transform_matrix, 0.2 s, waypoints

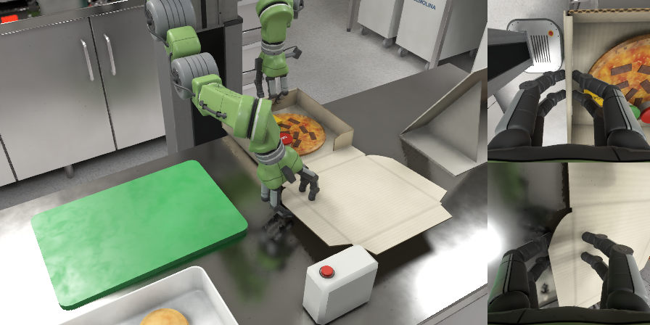R 651 -138 30, 11 38 -92, -2 92 38, 41, tips 18 -29 146, 18 28 147, -18 28 146, -18 -28 146. L 290 24 42, 0 0 -100, 100 -4 0, 5, tips 19 11 145, 18 -10 147, -18 -9 146, -18 12 146. Base. Camera 1278 -630 780, -67 39 -63, 50 87 0
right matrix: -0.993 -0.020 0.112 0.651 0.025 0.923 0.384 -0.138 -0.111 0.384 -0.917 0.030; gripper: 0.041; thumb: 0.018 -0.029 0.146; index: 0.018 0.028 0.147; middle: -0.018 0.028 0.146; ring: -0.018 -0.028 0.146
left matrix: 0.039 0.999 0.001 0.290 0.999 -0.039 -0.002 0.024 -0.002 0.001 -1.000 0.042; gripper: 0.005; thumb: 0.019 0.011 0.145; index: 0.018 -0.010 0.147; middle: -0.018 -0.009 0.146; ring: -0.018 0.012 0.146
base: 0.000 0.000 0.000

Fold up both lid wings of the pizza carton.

right matrix: -0.990 -0.032 0.140 0.650 0.025 0.923 0.384 -0.138 -0.141 0.383 -0.913 0.032; gripper: 0.026; thumb: 0.018 -0.022 0.145; index: 0.018 0.017 0.145; middle: -0.018 0.018 0.144; ring: -0.018 -0.018 0.144
left matrix: 0.045 0.999 0.001 0.289 0.999 -0.045 -0.002 0.025 -0.002 0.001 -1.000 0.043; gripper: 0.006; index: 0.018 -0.010 0.146
